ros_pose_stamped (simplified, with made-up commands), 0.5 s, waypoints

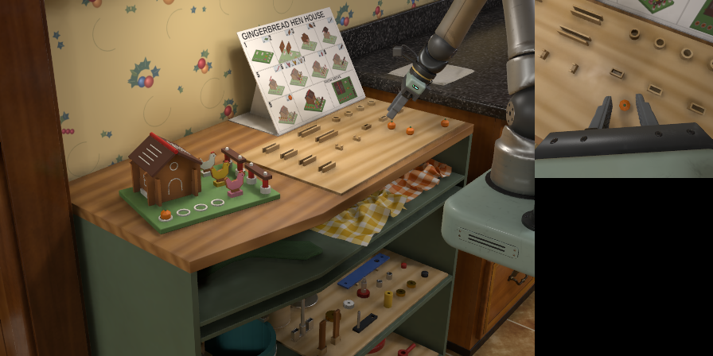R 508 -209 59, 46 27 -85, 50 -86 0, 38. Base. Camera -483 1436 748, 60 -68 -43, -75 -66 -1
pose: {position: {x: 0.5084, y: -0.2085, z: 0.0592}, orientation: {x: -0.928, y: -0.251, z: -0.267, w: 0.071}}
gripper: {position: 0.0377}
base: {forward: 0.0000, left: 0.0000, turn_left: 0.000}

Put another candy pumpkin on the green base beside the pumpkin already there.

pose: {position: {x: 0.5065, y: -0.2102, z: 0.0288}, orientation: {x: -0.928, y: -0.251, z: -0.267, w: 0.071}}
base: {forward: 0.0000, left: 0.0002, turn_left: 0.000}
